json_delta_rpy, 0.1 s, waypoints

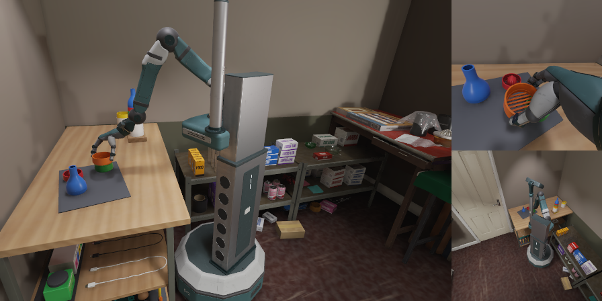R 326 488 898, -21 46 -86, 91 41 0, 77, tips 16 0 125, 21 92 125, 4 93 125. Base. Camera -735 936 1403, 57 -72 -40, -76 -64 6

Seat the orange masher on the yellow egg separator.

{"arm": {"position": {"x": 37.1, "y": -10.0, "z": 26.1}, "rotation": {"roll": 0.0, "pitch": 0.0, "yaw": -4.0}, "grip": 0.66, "thumb": {"thumb_x": 0.6, "thumb_y": 16.5, "thumb_z": 0.6}, "index": {"index_x": -0.3, "index_y": -10.5, "index_z": 0.3}, "middle": {"middle_x": 0.0, "middle_y": -5.7, "middle_z": -0.1}}}
